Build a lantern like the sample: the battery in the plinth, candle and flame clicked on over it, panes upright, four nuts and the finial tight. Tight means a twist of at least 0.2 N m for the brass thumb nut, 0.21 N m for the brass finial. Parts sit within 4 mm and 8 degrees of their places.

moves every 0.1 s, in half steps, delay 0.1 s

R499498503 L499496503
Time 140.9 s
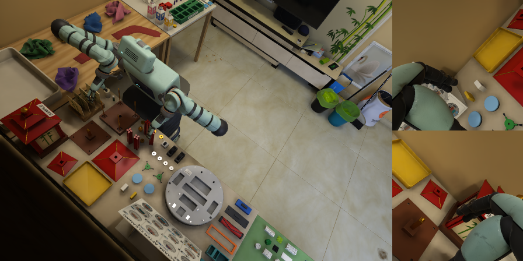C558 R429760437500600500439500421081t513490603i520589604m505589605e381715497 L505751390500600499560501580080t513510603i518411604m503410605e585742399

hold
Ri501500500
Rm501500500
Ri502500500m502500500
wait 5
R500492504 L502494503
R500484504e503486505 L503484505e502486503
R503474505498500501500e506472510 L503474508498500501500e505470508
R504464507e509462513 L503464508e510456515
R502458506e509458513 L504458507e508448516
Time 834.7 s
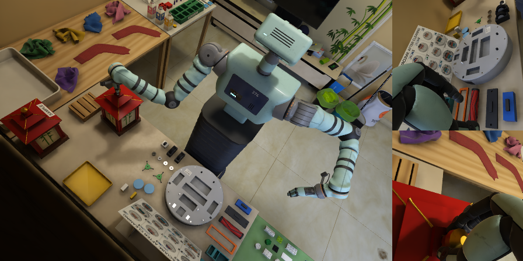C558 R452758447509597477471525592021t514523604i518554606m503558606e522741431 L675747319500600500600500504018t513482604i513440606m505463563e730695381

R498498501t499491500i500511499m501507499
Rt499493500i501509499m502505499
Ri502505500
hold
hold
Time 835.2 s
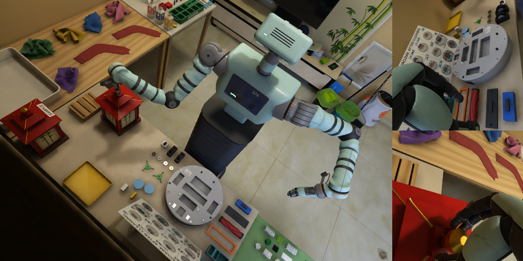C558 R451758447509597476471525592038t513514604i519565605m505565605e522741431 L675747319500600500600500504018t513482604i513440606m505463563e730695381

hold
hold
R500498500503500501500
R501494502513494506500
R501490502525484513500
R503490501529466515500e527536561
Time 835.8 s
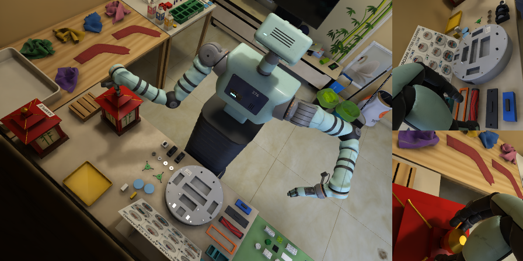C558 R451757447505599487465514593039t513514604i520565606m505565605e524743434 L675747319500600500600500504018t513482604i513440606m505463563e730695381

R504490502526444514500
R502494503514422510500
R499498503502404503500e523520625
R499500503500396500500
R499498503497396499500e509488641
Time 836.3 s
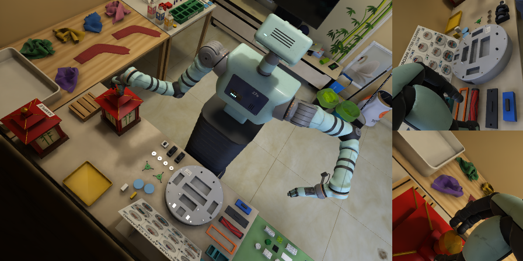C558 R452757448500600502410499543039t513514604i520565606m505565605e531750465 L675747319500600500600500504018t513482604i513440606m505463563e730695381

R498498501496394498500
R499498498497394499500
R499496498497396499500
R498496501497396499500e484454575
R498496501497394499500e475456549
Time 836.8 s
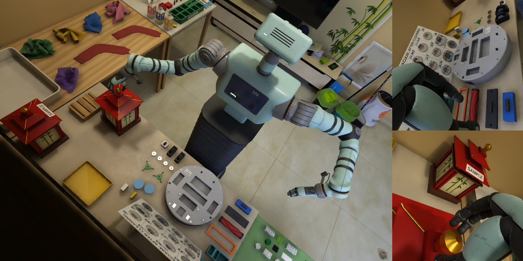C558 R452757448500600502410501456039t513514604i520565606m505565605e530742491 L675747320500600500600500504018t513482604i513440606m505463563e730695381

R497496499497394499500
R497496499496396498500e448458512
R497494499496396498500
R496494498497396499500e431456485
R496494498498396501500
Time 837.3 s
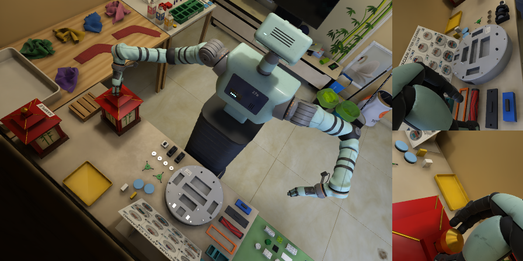C558 R452757448500600501499501400039t513514604i520565606m505565605e515728497 L675747320500600500600500504018t513482604i513440606m505463563e730695381

R496494498498396501500
R497494499499396498500e430448454
R499494498500396500500
R499494498500404500500
R497494499500440500500e465458475
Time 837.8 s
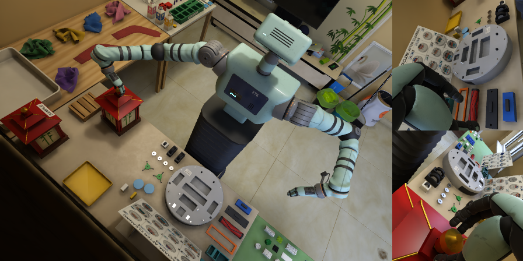C558 R452757448500600500583500444039t513514604i520565606m505565605e497714486 L674747319500600500600500504018t513482604i513440606m505463563e730695381

hold
hold
R501496502500500500500
hold
Rt499502501i500497500m501497500
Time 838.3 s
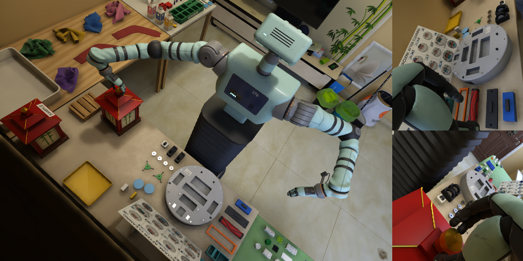C558 R452757448500600500587500451039t513514604i520565606m505565605e495712485 L675747320500600500600500504018t513482604i513440606m505463563e730695381

R501496497t499504501i500494500m501495500
Rt500505500m500495500
Rt500505500i500494500m500495500
Rt500505500i500494500m500495500
Rt500504500i500494500m500495500
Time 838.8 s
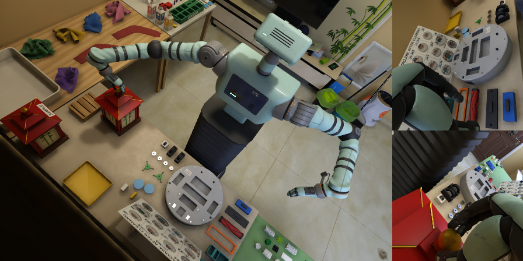C558 R452757448500600500587500451025t513520605i520558606m506558605e495712485 L675747319500600500600500504018t513482604i513440606m505463563e730695381

Rt500505500i500499500m500495500
Rt500503499i500497499m500499499
Rt501508498i499495498m500497498
Rt501512497i499492498m500495498
hold
Rt501512497
hold
Rm499495498
R500498500500508500500e501494509
R500498500500546500500t501513497i499492498e517502534
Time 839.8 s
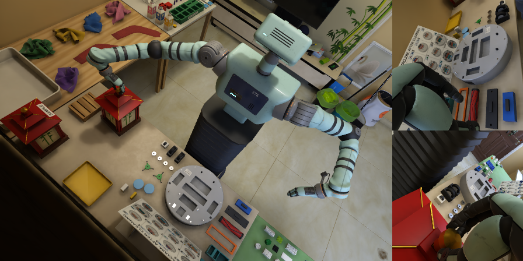C558 R452757448500600500587500450022t513522604i520556606m505556605e496711486 L675747319500600500600500504018t513482604i513440606m505463563e730695381

R500498500500586500500
R500498500500602500500
R500500500500606500500e568540561
R500500500498608501500
R500500500498608501500
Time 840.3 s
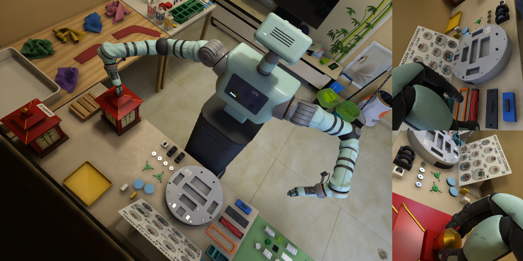C558 R452757448500600501530501405021t512522604i521556606m505556605e507717499 L675747320500600500600500504018t513482604i513440606m505463563e730695381

R499500498500606500500e568530540
R499500498500606500500
R499500498498606501500t503513497i498492498e549528514
R499500498498606501500
R499500498500608500500e522542474
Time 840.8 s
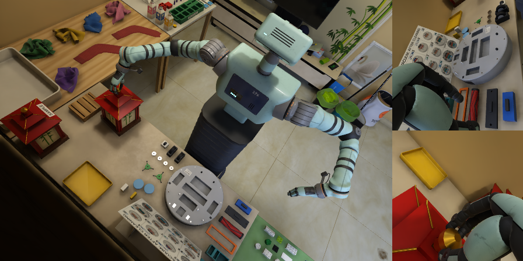C558 R452757448500600500427500432021t512522604i521556606m505556605e525726508 L675747320500600500600500504018t513482604i513440606m505463563e730695381

R499500498500608500500e513562442
R497500499500608500500e503570415
R496500498502608499500
R496500498503608501500
R496500500503608501500t503514496i498491497
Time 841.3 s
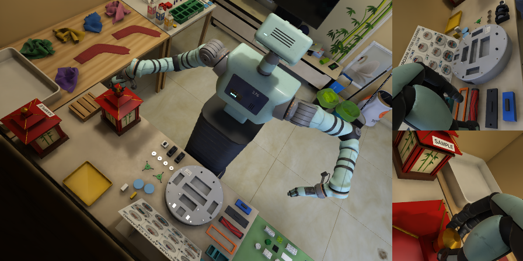C558 R452757448500600498404500528021t512521605i521555606m505555604e526743484 L675747319500600500600500504018t513482604i513440606m505463563e730695381

R496500500502608499500
R496500498503608498500
R496498498503608498500i499494498m501498500e486482319
R499500498503600498500
R501500494505560497500
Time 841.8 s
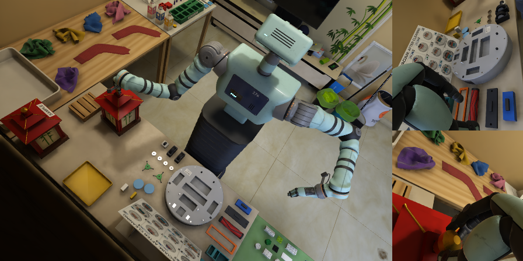C558 R452757448499600498475502597021t511520605i520554605m505554604e523744438 L675747319500600500600500504018t513482604i513440606m505463563e730695381

hold
hold
hold
R498498501500496500500t504511498i499494499
R497498499500494500500t501504500i499498500m500499500
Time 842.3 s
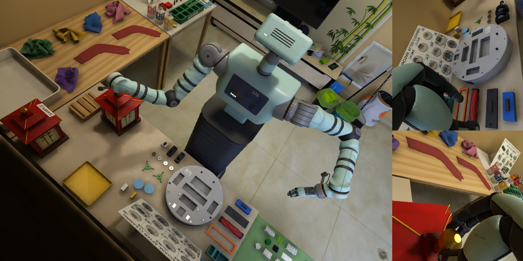C558 R452757448499600500491500600021t512522604i520555605m506556605e522742435 L675747319500600500600500504018t513482604i513440606m505463563e730695381

R497498499500492500500t499500500i500501500m500501500
R497498499499484498500t499499500m500501500
R496500500499450498500t500498500i500501500m500502500
R496498500500414500500t500497500i500502500m500502500
R500498500500398500500t500494500i500506500m500505500
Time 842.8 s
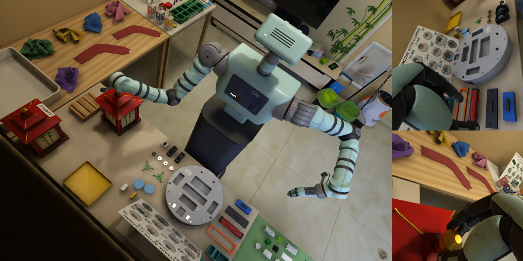C558 R452757448500600500463500593026t511519605i520557606m506558605e525747448 L675747319500600500600500504018t513482604i513440606m505463563e730695381

R501498502500394500500t501496500e517508653
R501498502500394500500
R501500502499394498500
R501500502496392498500t501500500
R500498500496392498500
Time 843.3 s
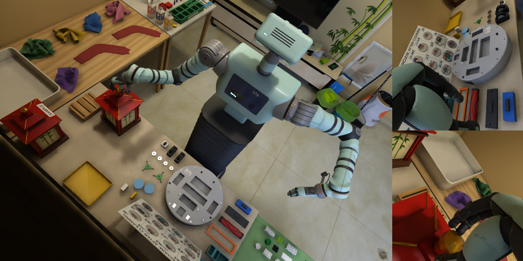C558 R452757448500600502402499518035t512515605i520563606m506563606e528742489 L675747319499600500600501504018t513482604i513440606m505463563e730695381

R499496498497394499500
R497496499497394499500
R498496501497394499500e481452545
R498496501497396499500
R497496499497396499500e455466500
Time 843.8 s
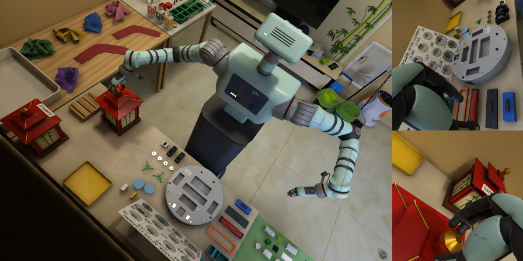C558 R452757448500600501433501426035t513515605i520563606m506563606e523727506 L675747320499600500600501504018t513482604i513440606m505463563e730695381

R496496498497394499500
R496496498497394499500e435466468
R497496499499394498500
R499496498500394500500
R499496498500394500500
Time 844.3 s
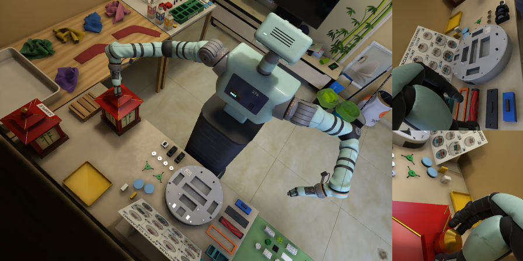C558 R452757448500600500528500404035t513515605i520563606m506563606e506718497 L675747320500600500600500504018t513482604i513440606m505463563e730695381

R499496498500394500500
R497496499500402500500
R497494499502438499500
R498494501503478501500
hold
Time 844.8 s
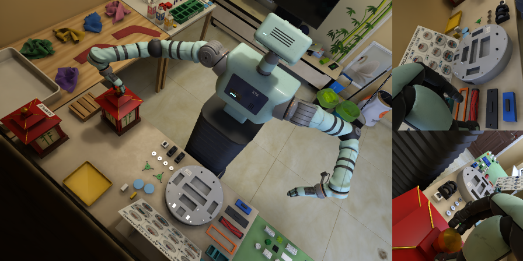C558 R452757447500600500587500451035t513515605i520563606m506563606e495710486 L674747319500600500600500504018t513482604i513440606m505463563e730695381

hold
hold
hold
Rt500506500i500494500m500494500
hold
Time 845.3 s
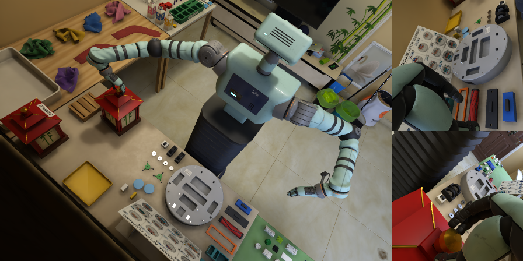C558 R452757448500600500587500451035t513515605i520563606m506563606e495710486 L675747320500600500600500504018t513482604i513440606m505463563e730695381

R502498499t500506500i499494500m500494500
Rt500506500i499494500m500494500
Rt500501500i500499500m500494500
Rt500505499i500497499m500498499
Rt501511497i499495498m499496497
hold
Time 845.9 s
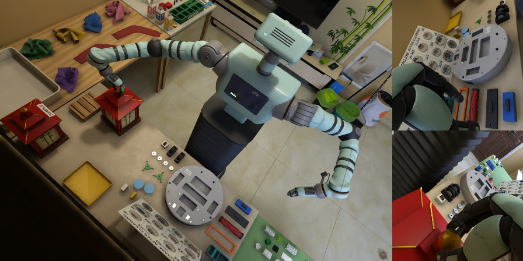C558 R452757448500600500587500451022t513521605i520556605m505556606e495710486 L675747319500600500600500504018t513482604i513440606m505463563e730695381

Rm500496498
hold
hold
hold
R500498500500524500500e512516511
R500498500500568500500
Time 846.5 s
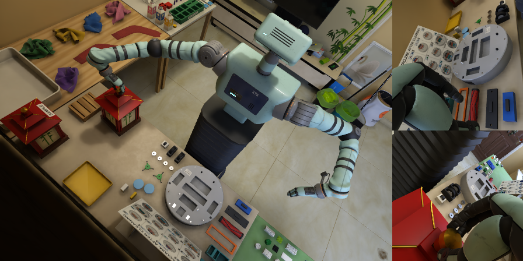C558 R452757448500600500586500449022t513522605i520556605m505556605e495710486 L674747319500600500600500504018t513482604i513440606m505463563e730695381

R502498499500598500500
R500498500500606500500t501512497i499494499m500495499e565540561
R500498500498608501500t502513496m500495498
R500498500498608501500t502514496i499493498m499494498
R499498498498608501500e572536542
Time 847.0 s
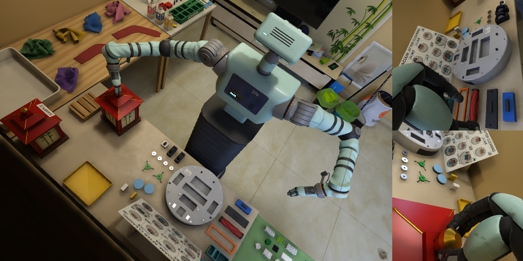C558 R452757448500600501500501400021t512522604i520556605m505556605e513721503 L675747320500600500600500504018t513482604i513440606m505463563e730695381

R499498498498608501500
R499498498498608501500e555530519
R499498498498606501500e543536501
R499498498498606501500
R499500498500608500500e516544461
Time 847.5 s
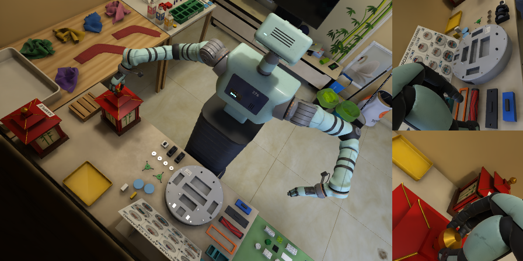C558 R452757448500600500414500448021t512522604i520556605m505556605e526730506 L675747320500600500600500504018t513482604i513440606m505463563e730695381

R498500497500608500500
R498498497501608502500e497558410
R496498498501608502500
R496498498502608499500
R494498499502608499500
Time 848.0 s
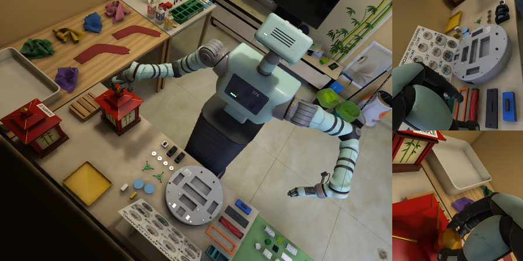C558 R452757448500600499407500538021t512521604i520556605m505555605e526742487 L675747319500600500600500504018t513482604i513440606m505463563e730695381

R494498499503608501500
R497498499503608501500m501497499
R499498498503608498500
R499500498503582498500
R499498498503538498500
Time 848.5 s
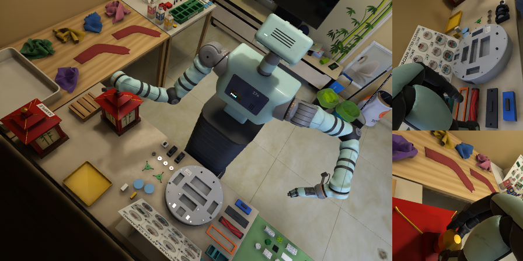C558 R452757448500600499482501598021t511521604i520555605m505555605e523745441 L675747319500600500600500504018t513482604i513440606m505463563e730695381

R497498499t505514497
hold
hold
R497498499500496500500t502507498i499497499m500497499
R497498499500492500500t499500500i500499500m499500500
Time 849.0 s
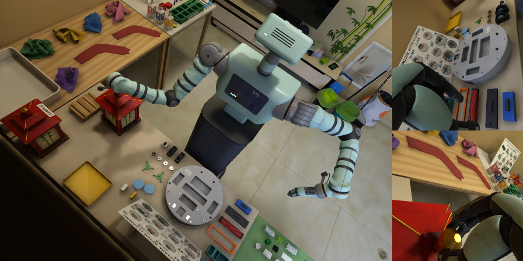C558 R452757448500600500491500600022t512522604i520556605m506556605e522742435 L675747319500600500600500504018t513482604i513440606m505463563e730695381

R496498500500492500500t499499500i500501500m500501500e504502500
R496498500500486500500t499498500i500501500m500502500e508506505
R497498499500452500500t500498500i500502500m501502500
R498498501500414500500t500497500i500503500m500502500
R499498503500398500500t501496500i500505500m500505500e525530639
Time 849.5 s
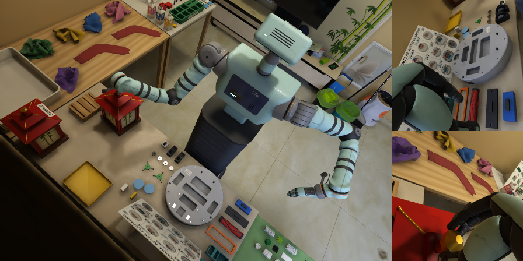C558 R452757447500600500454500589028t511519604i520559605m506559605e526747446 L674747319500600500600500504018t513482604i513440606m505463563e730695381

R500498504500394500500
R502498503497392499500t502498500m500503500e511490662
R500498500497392499500
R500500500499394498500
R499498498497394499500e498434634
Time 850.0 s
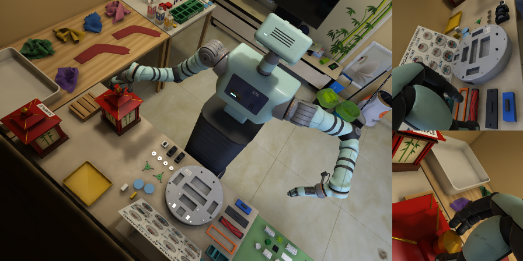C558 R452757448500600502400500508035t513516604i520563605m505563605e528743488 L675747320499600500600501504018t513482604i513440606m505463563e730695381

R499496498496394498500
R500498500496394498500
R500498500497394499500e484450546
R497496499497394499500
R497496499497394499500e457464499
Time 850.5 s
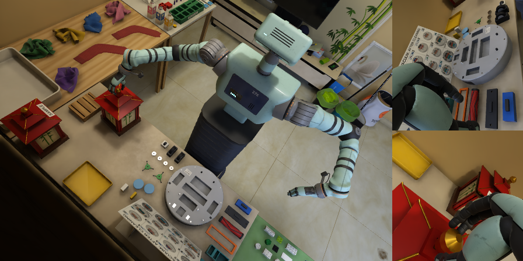C558 R452757448500600502441501419035t513516604i520563605m505563605e523726507 L675747320500600500600500504018t513482604i513440606m505463563e730695381

R497496499497394499500
R496496498497394499500e435468468
R498496497499394498500
R499496498499394498500
R499494498500394500500
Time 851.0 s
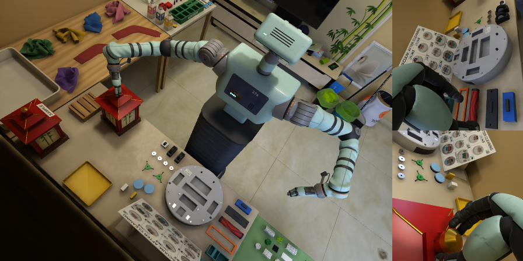C558 R452757448500600500538500407035t513516604i520563605m505563605e506717498 L675747320500600500600500504018t513482604i513440606m505463563e730695381

R499494498500394500500
R497494499502402499500
R497494499503440501500
R500496500501480502500
R501496502500496500500
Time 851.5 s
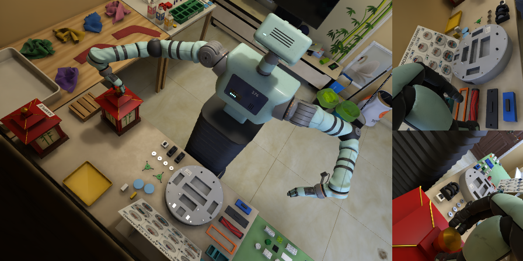C558 R452757447500600500587500451035t513516604i520563605m505563605e495710486 L674747319500600500600500504018t513482604i513440606m505463563e730695381

hold
hold
Rt500503500i500498500m500497500
Rt500506500i500495500m500495500
Rm500495500
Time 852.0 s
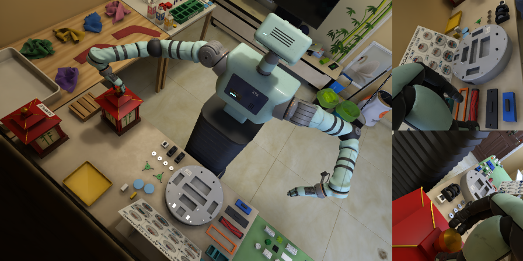C558 R452757448500600500587500451030t513518604i520561605m505561605e495710486 L675747319500600500600500504018t513482604i513440606m505463563e730695381

R502498499t500505500i500495500m500495500
Rt500504500i500495500m500495500
Rt500499500i500501500m500495500
Rt500503499i499499499m500499499
Rt501509498i499496499m500497498
Rt501511497i499495499m500496498
Rt501510498
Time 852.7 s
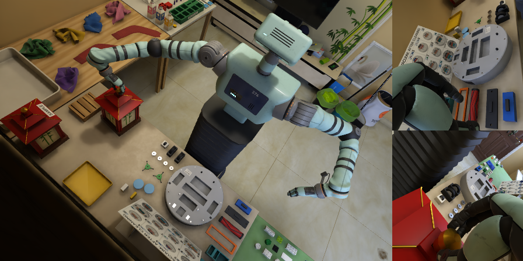C558 R452757448500600500587500451022t513522604i520557605m505556605e495710486 L674747319500600500600500504018t513482604i513440606m505463563e730695381

hold
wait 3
R500498500500508500500
R500498500500546500500e522522524
R502498499500586500500
R500498500500604500500
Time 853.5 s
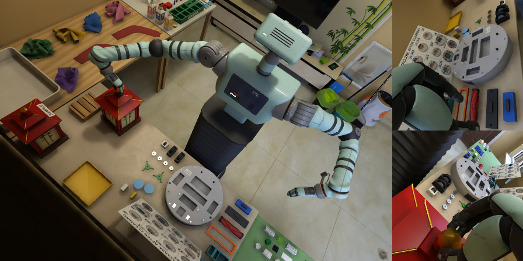C558 R452757448500600500566500425022t512521604i520557605m506556605e500714492 L674747319500600500600500504018t513482604i513440606m505463563e730695381

R501498502500606500500t502512497i500495499m500495498e568540561
R500498500500606500500t502513496i499494498
R499500498498608501500t503514496
R502500499498608501500m499494498e571534540
R502498499498608501500i499494499e562532527
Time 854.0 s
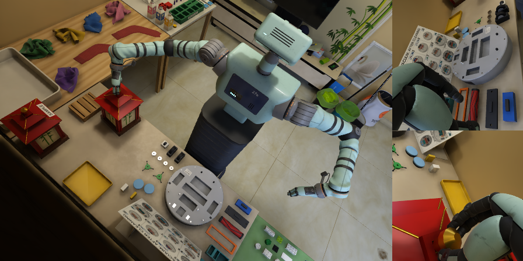C558 R452757448500600501470501405021t512522604i520557605m505556605e518723506 L675747320500600500600500504018t513482604i513440606m505463563e730695381

R499498498498608501500t503513497e550530511
R501500497500606500500
R501500497500606500500e522540474
R498500497498608501500
R498500497500608500500e499558425
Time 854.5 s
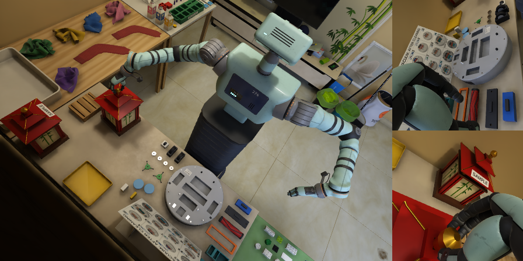C558 R452757448501600499403500477021t512522604i520557605m505555605e526733502 L675747320500600500600500504018t513482604i513440606m505463563e730695381

R498500497503608501500
R495500496503608501500
R495498496503608501500
R496498498502610499500m500497499
R494500499502608499500
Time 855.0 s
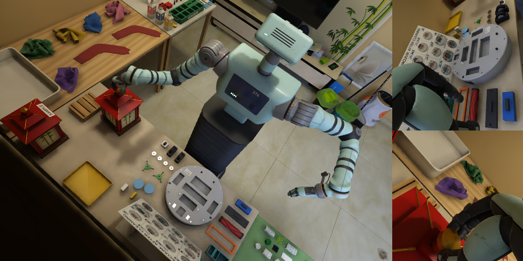C558 R452757448500600498431501572021t512521605i520556605m505554605e526748465 L675747319500600500600500504018t513482604i513440606m505463563e730695381

R496500498503608501500
R498500497503600498500
R498500497503560498500t505515496
R496500498504520500500
hold
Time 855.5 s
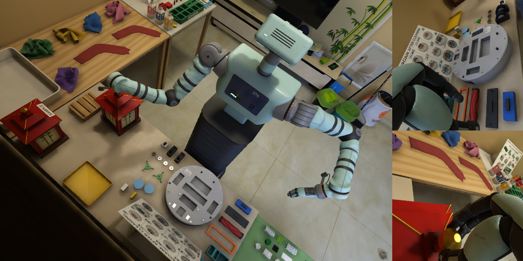C558 R452757448500600500492500600021t511522604i520556605m505555605e522742436 L675747319500600500600500504018t513482604i513440606m505463563e730695381

hold
R498500501500500500500
hold
hold
hold
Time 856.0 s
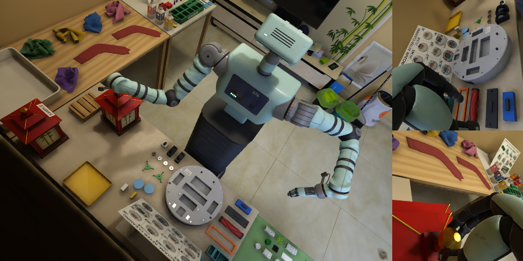C558 R453757448499600500492500600021t512522604i520557605m505555605e522742436 L675747319500600500600500504018t513482604i513440606m505463563e730695381

Rt504513497
R496500500499496498500t502506499i500497500m500498500
R494498502499494498500t500499500i500501500m500501500
R494498502500492500500
R496500500500484500500t500499500i500502500m500502500e507506507
R496498500500450500500t500499500i500503500m500502500
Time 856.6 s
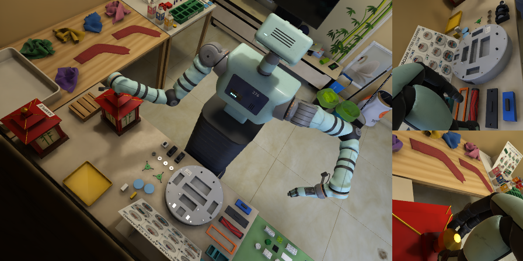C558 R452757448500600500488500599024t511520604i520558605m504557605e522743437 L675747319500600500600500504018t513482604i513440606m505463563e730695381

R498498501500414500500t500497500i500504500m500503500e524534608
R501498502500398500500t501495500i500504500m500505500
R502498503500394500500t501496500m501504500
R499498503497394499500t501498500e506484665
R498498501497394499500
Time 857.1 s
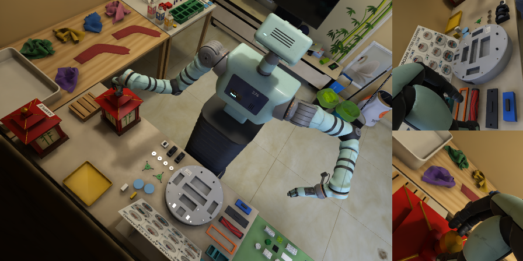C558 R452757448499600501417499556034t512515604i520563605m505562605e527747474 L675747319500600500600500504018t513482604i513440606m505463563e730695381

R500500500499392498500
R500498500499392498500e500430630
R501496497496394498500
R499496498496394498500
R498496501497394499500
